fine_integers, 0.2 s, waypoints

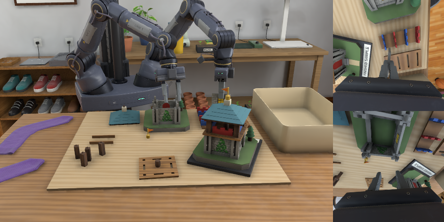R 573 71 151, 36 -4 -93, 13 99 0, 41. L 599 274 146, 0 1 -100, -79 61 0, 5. Base. Camera 1653 -374 588, -86 33 -38, 37 93 -2
57282,7083,15138,1840,27650,-290,4107,59895,27378,14622,-13762,28169,52,485,0,0,0

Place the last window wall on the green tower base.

62237,3748,14151,608,26906,-102,4107,57313,22250,16467,-9737,29899,11,0,-1,-1,-2
